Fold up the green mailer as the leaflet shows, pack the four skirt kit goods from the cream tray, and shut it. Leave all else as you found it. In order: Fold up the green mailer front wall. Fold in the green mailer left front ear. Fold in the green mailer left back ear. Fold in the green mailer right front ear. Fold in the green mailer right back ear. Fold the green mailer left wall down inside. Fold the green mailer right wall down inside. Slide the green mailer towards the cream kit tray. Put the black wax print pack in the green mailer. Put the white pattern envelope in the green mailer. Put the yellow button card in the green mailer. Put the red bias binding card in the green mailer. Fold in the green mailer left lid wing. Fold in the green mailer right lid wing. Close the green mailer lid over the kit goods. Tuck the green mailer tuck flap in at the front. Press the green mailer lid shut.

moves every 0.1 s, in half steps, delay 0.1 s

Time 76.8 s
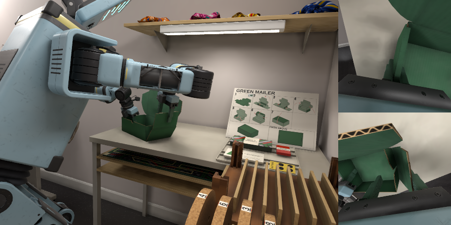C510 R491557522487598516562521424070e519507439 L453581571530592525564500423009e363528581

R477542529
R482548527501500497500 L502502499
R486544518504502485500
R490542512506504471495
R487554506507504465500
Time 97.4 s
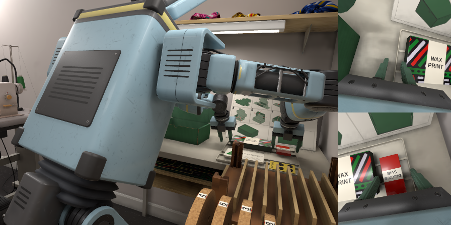C510 R627575485520590539590499456084e597506390 L571577514531589533587488452034e479524514

R438430475502502504500 L459428471500508496500e475484548
R418432474502504504500 L441430471498510496500e465490555
R406436482502506504500 L429434482499508498500e458490559
R393456513499504503500e502482504 L414452511498506501500e443494566
R383476544497502504500e510488548 L403472539498504505500e430500570
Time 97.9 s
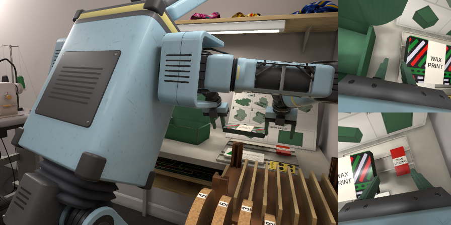C510 R610558478522590538587499451084e596501381 L556560510533589532584488447034e468521529

R380490564496500506500e514494578 L399486558496502506500e418504569
R381496570496500506500e510498593 L399492563496502506500e413504563
R380494573498500505500e506498606 L398492564499502507500e407500559
R381496570498500505500e499498612 L398494564499500507500e405498551
R381496570498500505500e490498616 L399494563497500508500e402496546
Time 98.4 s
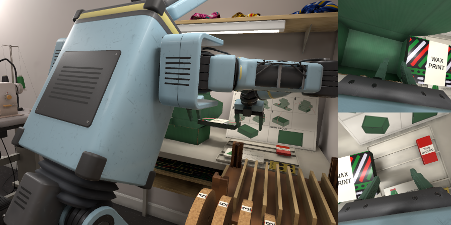C510 R581557493521592534586499449084e598500406 L528557526526591531585494447034e444521545

R381494570498500505500e481498621 L399494563497502508500e399492539
R386496567498500505500e473500618 L403494561499502507500e400492532
R392498566498500505500e465500611 L410496558498500505500e402492524
R403500561 L420500551e407494515
R414502556 L431502545498502501500e413494509
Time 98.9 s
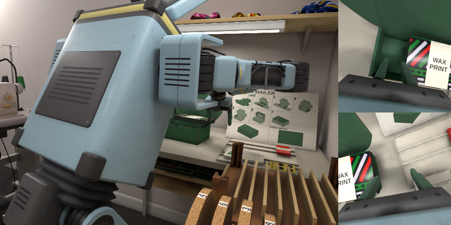C510 R554556509520593530585499447084e590499435 L501557544518593531586500448034e417519552

R443502537 L459502525
hold
hold
hold
hold
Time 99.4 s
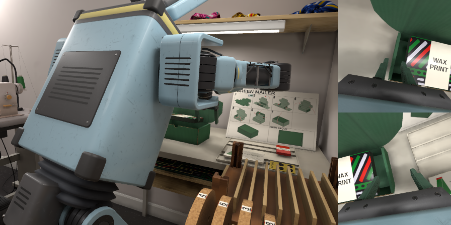C510 R545557514520594529585499447084e586500441 L493557549517594531585501448034e410519552

R492522506 L509524496
R495548507 L511548495
R495566507 L510566493
R493566508 L508566494
R492560506503496501500 L507560492498502496500
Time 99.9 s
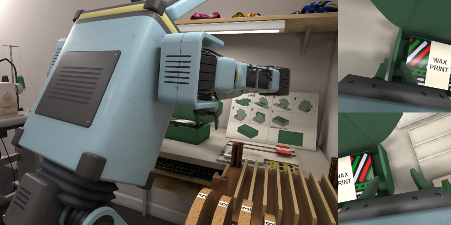C510 R546568515519594529585499447084e586507441 L493568549517594531585502448034e409525551

R491552504e495524503 L507552492
R491540504 L507540492
R493530504 L505530493
R499518498 L499516498
R505500493 L493498504
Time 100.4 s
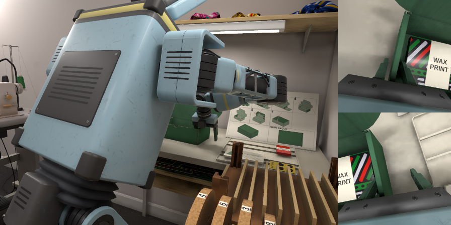C510 R546579515519593530585499448084e585512441 L493580549517593531585501448034e407529549

R508466494 L489464505e487476509
R509430496 L491432504e494462514
R505406497 L496406504e503456514
R502402495500496500505 L496400502498504501500e504454513
R505434473495478498500 L491416509496524506503
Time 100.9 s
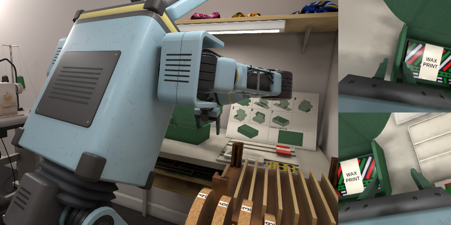C510 R547564514518593531586500449085e588502438 L491564550519593530585500447035e406520552

R507476452488456495508 L485438514495546513500
R510496444488444493500e523480446 L480448519495556516500
R511498441487442491505 L480448519494558514500
R510496439487442491500 L483450520493560512500
R510496439486442494505 L486452522495560512500
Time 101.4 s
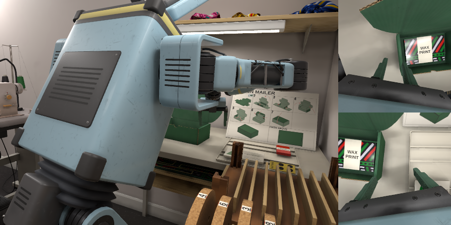C510 R550558500512595529599491490099e594497424 L487548554519597517554504416038e401510553

R512498438486444494500 L491458527495560509500
R512498438485444492504 L495462531495562507500
R516500441487442491500e510488444 L498468532496562504500
R522504440488442493500e507490441 L503470534496560500500
R533512441486444494500e507498437 L506470535497560499500
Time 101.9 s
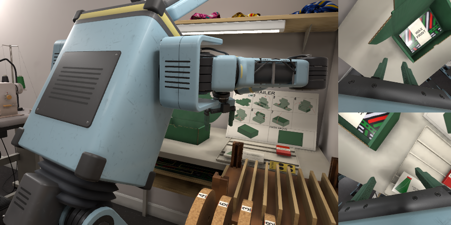C510 R554557484506597522589485543108e597495409 L485537562519598502500502400038e401506554

R550520442485442492500e505504433 L505472538497562499497
R567530442487442491500e500506428 L503472538496562500500
R578540446488444493500 L503472534497558499500
R569552455490452494500 L503482521499536498500
R554560465493464495500
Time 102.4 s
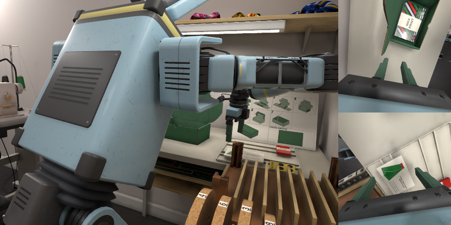C510 R570565469504599512554488583108e598498391 L485529571518598489449500414035e407502555

R531540480496480496500
hold
L498500501500500500500
hold
hold
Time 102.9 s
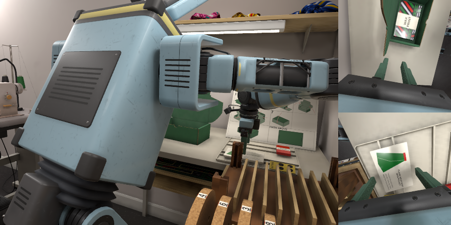C510 R576572466505599510543489590108e597500389 L485529572518598489447500415035e407502555

hold
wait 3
R499516503502498499500
R499532503
R501536502504500498500
R501532502504500498500
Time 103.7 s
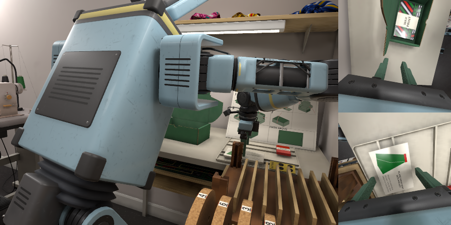C510 R576576466505599511542488590108e597502390 L485529572518598489447500415035e407502555

R502520504500500500500
R504512507495500503500
R504508507487500506500
R502510504480500510497
R500508500484500508500
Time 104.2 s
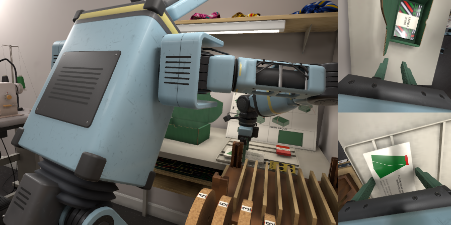C510 R576581468502600506543494590107e598503395 L485529572518598489447500415035e407502555

R499502498493500504497
R496480502
R493460512e501478511
R483444537500502500500
R472438561500504500500
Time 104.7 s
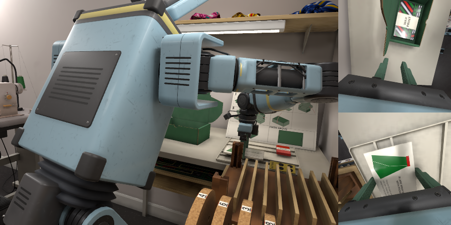C510 R575576469500600500543500590105e598500400 L486529572518598489447500415035e407502555

R466436577502504499500
R463438583504504498500
R454444587504504498500
R444456590501504497500e477472598
R433474595503504496500 L500500500
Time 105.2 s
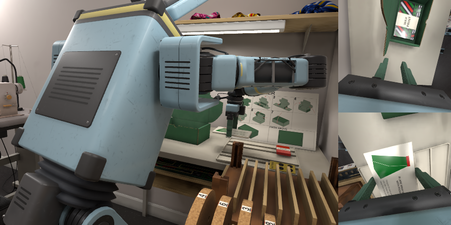C510 R564560490501600502547498589105e594494423 L486529572518598489447500415035e407502555

R424490595504504498500
R418500592502504499500
R417498594504504498500e442496604
R417500594504504498500e435496599
R417500594504504498500e428504593
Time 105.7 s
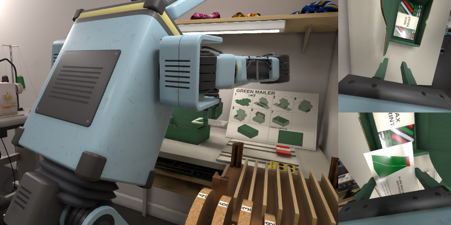C510 R545558513503600503550496587105e583493445 L486529572518598489447500415035e407502555

R422502585504504498500e426504581
R424504577504504498500
R426508568
R433512553
R460508531
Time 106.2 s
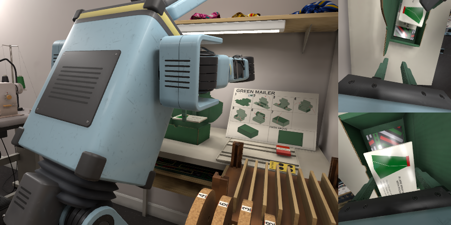C510 R521559536504600505553494585105e559495469 L485529572518598489447500415035e407502555

hold
hold
hold
R500500500
hold
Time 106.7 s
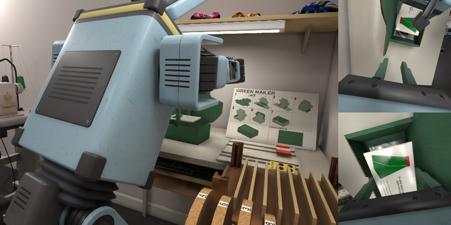C510 R518560538504600506552493585105e557496470 L486529572518598489447500415035e407502555

R500514500
R501542497
R503562496e500528500
R502566499e496530502
R500558500e495530503
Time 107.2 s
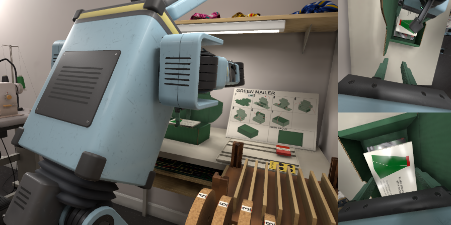C510 R518569538504600505552493585105e557501471 L486529572518598489447500415035e407502555

R500546500e495524503
R500528500500500500505
hold
hold
R499508498
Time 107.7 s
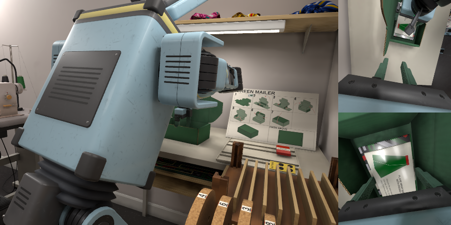C510 R518577538503600505552494585109e556505471 L485529572518598489447500415035e407502555

R499494498502500499500
R499470498
R500436500
R500410500
R518420478500500500497e529454481
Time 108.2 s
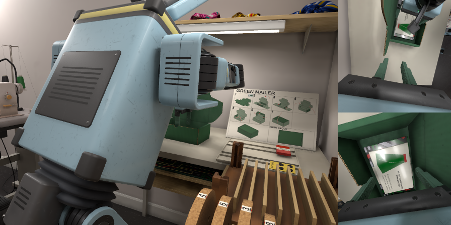C510 R518565538504600506552493585110e558499470 L485529572518598489447500415035e407502555

R547458437498498501500e568466449
R571488405498498501497e592478424
R579498394498498501500
R578498395496498502497
R576500396
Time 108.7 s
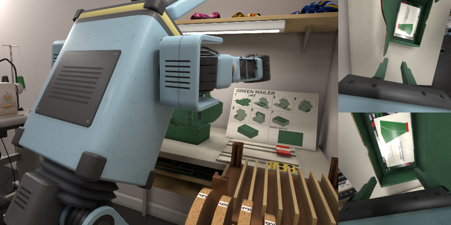C510 R535559516503600505551494586101e579493451 L486529572518598489447500415035e407502555

R578498395496500502497e569492390
R578498395496498502500e560494386
R578498395496498502497e548496385
R576498396e541500375
R577496398498498501497e530502371
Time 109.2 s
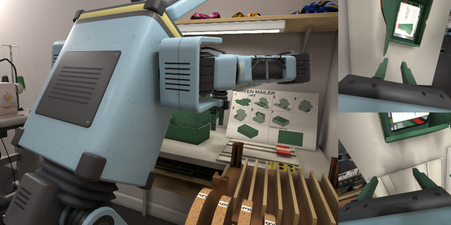C510 R557558488502600504550496586095e595492420 L486529572518598489447500415035e407502555

R578498397e519504370
R578498397496498502497
R576498396496498502500
R578504401498498501497
R585516409498498501500
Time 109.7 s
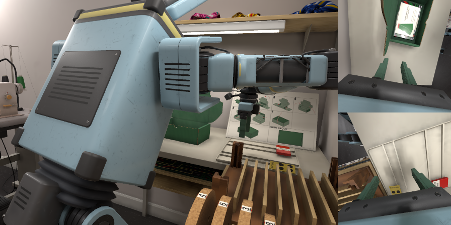C510 R578558461501600502548497587086e597495385 L485529572518598489447500415035e407502555

R589532418496498502497
R594546429496498502500
R584558443498498501497
R567566456497498499500
R540554473497498499497
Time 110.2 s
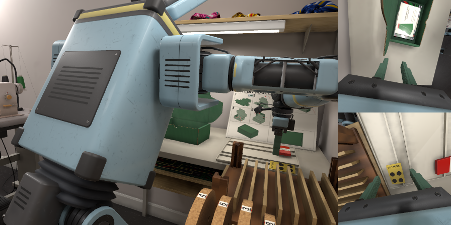C510 R601571444499600500547500588080e592500369 L486529572518598489447500415035e407502555

R517528489
R504506500501500497497
hold
R498498501500500500497
hold
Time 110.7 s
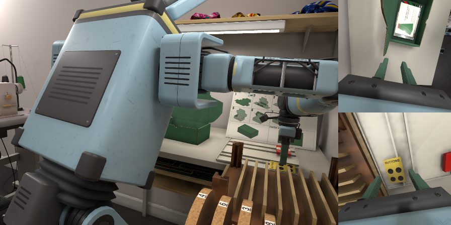C510 R603574443500600500546500589071e592501368 L485529572518598489447500415035e407502555

R500500500500500500497
hold
R500502500500500500497
R501516502
R502530504500498500500
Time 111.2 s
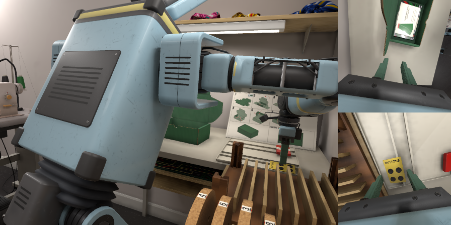C510 R603576443500600500546500589065e592501369 L485529572518598489447500415035e407502555

R504534503e505498511
R503528501
R503524501
R499524498500500500497
R499514498
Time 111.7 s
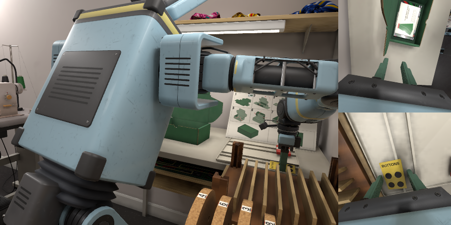C510 R604583443500600500545500589063e593501371 L485529572518598489447500415035e407502555

R499508498501500502497
hold
R500508500500500500497
hold
R500508500500500500497
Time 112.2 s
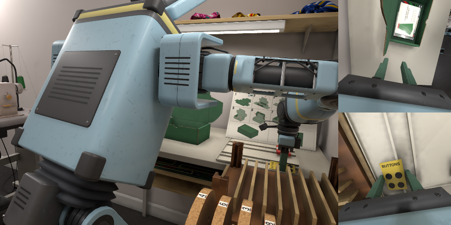C510 R604583443500600500545500589058e593501371 L485529572518598489447500415035e407502555

hold
R500508500501500502497
hold
R498504501
R498488505
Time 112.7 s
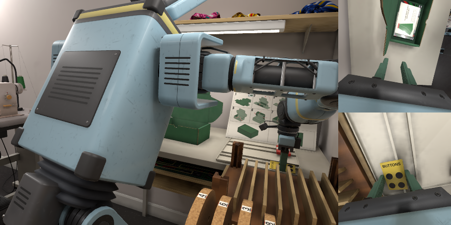C510 R604583443500600500545500589054e593502371 L485529572518598489447500415035e407502555

R495466513
R487446537
R477438562500502500500
R474434578
R472434583500504500500
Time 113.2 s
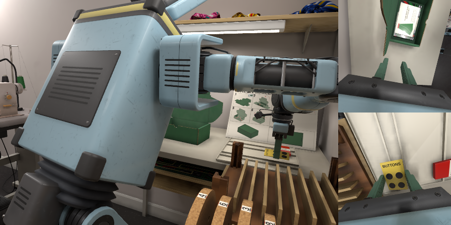C510 R599570455500600500546500589054e595499379 L485529572518598489447500415035e407502555

R466438586e516472581
R457446586500502500500
R441460589500502500500
R425480588500502500500
R416494588500502500500e496488600
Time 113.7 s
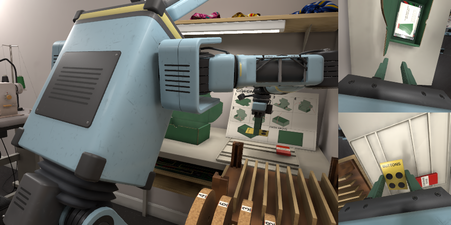C510 R585558478500600500548500588054e598493402 L486529572518598489447500415035e407502555

R412498588500502500500e490488601
R411500586500502500500e482494605
R409504583500502500500e474496606
R412500584
R413498585502502499500
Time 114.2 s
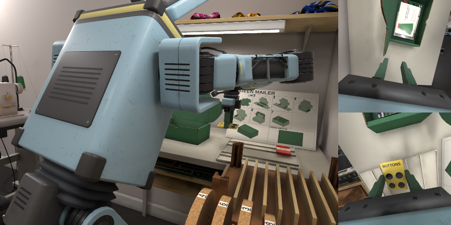C510 R563558498500600500550500587054e593492425 L486530572518598489447500415035e407502555

R410500584
R411498586500502500500e443498597
R411500586e435500594
R412500584502502499500e428500589
R412500584e420508586
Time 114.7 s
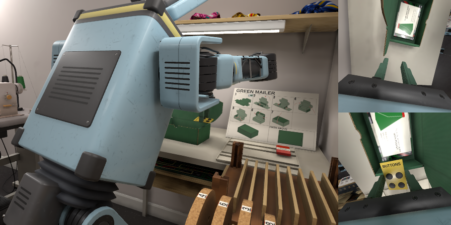C510 R536558523500600499551500586054e574492457 L485529572518598489447500415035e407502555

R414498583503502501500e415510580
R414504578e409512574
R420504573e407506564
R426508563
R434510552
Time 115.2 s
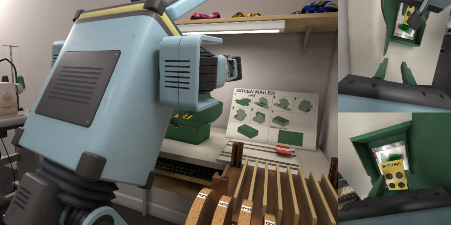C510 R513558542499600500552500585054e550495474 L485529572518598489447500415035e407502555

R461508530
R487502511
hold
hold
hold
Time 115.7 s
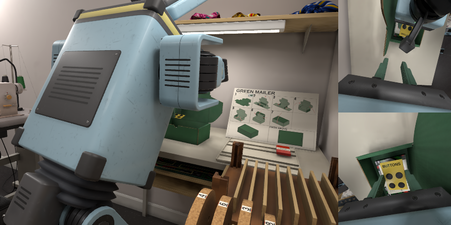C510 R508559546499600500552500585054e543496477 L486529572518598489447500415035e407502555

hold
R501526497
R500550496
R501560497
R500554500
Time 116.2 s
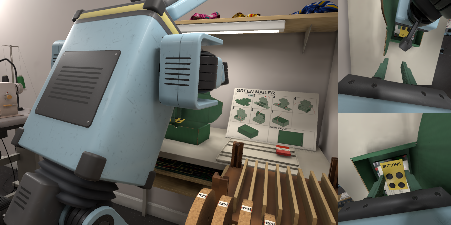C510 R508566546499600500552500585054e543499477 L486529572518598489447500415035e407502555

R500546500
R500534500500500500510
R500518500
hold
hold
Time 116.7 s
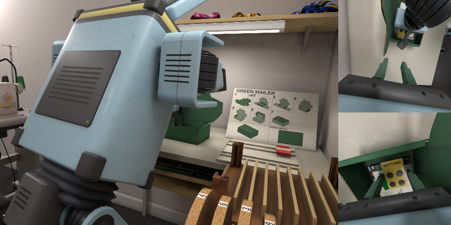C510 R508575546499600500552500585064e542506477 L486529572518598489447500415035e407502555

R500496500
R500478500e503480501
R500456500
R500430500
R506418495500504500500
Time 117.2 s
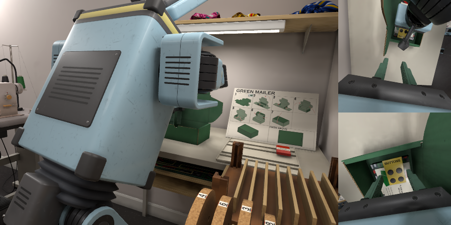C510 R508567546499600500552500585064e543500477 L485529572518598489447500415035e407502555

R542444468500516500500e556460474
R580480441500526500500e599474447
R600498426501532502500e613486431
R601500424501534502500e605488424
R600498426503534501500e593488421
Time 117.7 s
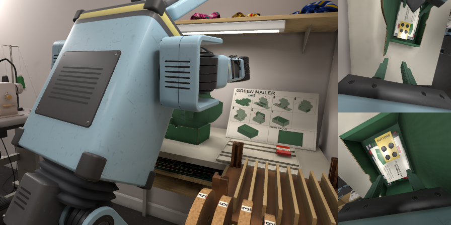C510 R527559532499600502570499571064e566493464 L486529572518598489447500415035e407502555

R600498426503534501500e586490413
R599498425501534502500e577492408
R599498425501534502500e567496409
R600496426501534502500e560496404
R600498426500534500500e550498406
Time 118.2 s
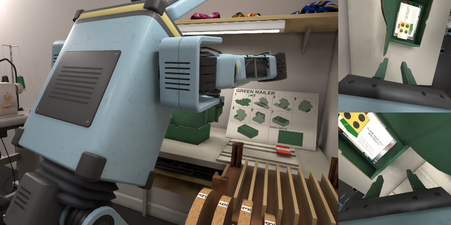C510 R555558512499600505589499545064e587491440 L486529572518598489447500415035e407502555

R600498426500534500500e543502405
R600496426503534501500e536502402
R597498425503534501500e528502404 Le500496500
R600498426503534501500e520502410
R601500430503534501500e514504415
